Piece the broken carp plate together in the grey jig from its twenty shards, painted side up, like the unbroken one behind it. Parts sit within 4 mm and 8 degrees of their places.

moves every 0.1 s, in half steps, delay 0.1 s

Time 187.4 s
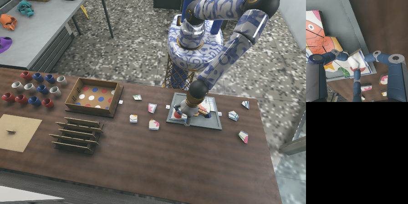C558 R546677337499600503411500455042t500469633i523514632m476515632e590560379

hold
hold
hold
R500502500
R503506499498500499500
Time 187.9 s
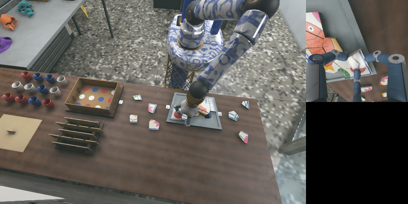C558 R546677337499600502411500455042t500469633i523514632m476515632e589560379

R503508499
R500508500
R500506500
R500504500i492491495m510488493
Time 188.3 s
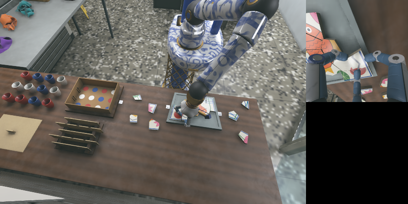C558 R546679337499600501411500455042t500469633i523514632m476515632e589561378

R499504502
R498504504
R498502505
hold
